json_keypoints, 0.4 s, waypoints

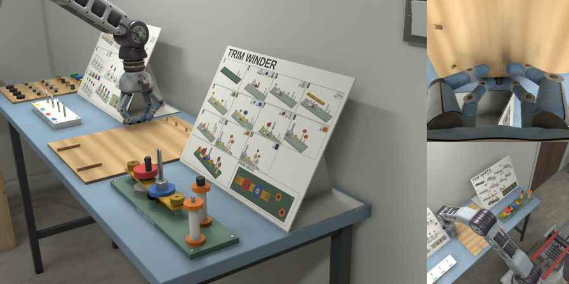R 424 -621 838, -3 1 -100, 4 100 1, 26, tips 18 -21 131, 18 21 131, -18 16 149, -18 -12 149. Base. Camera -1006 -37 1335, 81 -47 -35, -51 -86 -4
{"arm": {"points": [427.7, -621.9, 957.7, 423.7, -644.3, 837.6, 425.3, -598.0, 837.8], "thumb": [18.2, -20.9, 130.7], "index": [18.4, 21.4, 130.9], "middle": [-18.4, 15.6, 148.9], "ring": [-18.4, -11.5, 148.7]}, "base": [0.0, 0.0, 0.000]}

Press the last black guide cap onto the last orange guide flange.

{"arm": {"points": [427.9, -621.7, 968.5, 423.6, -644.4, 848.5, 425.3, -597.7, 848.7], "thumb": [18.2, -21.0, 130.6], "index": [18.4, 21.6, 130.9], "middle": [-18.4, 5.5, 146.0], "ring": [-18.4, -2.8, 145.3]}, "base": [0.0, 0.1, 0.000]}
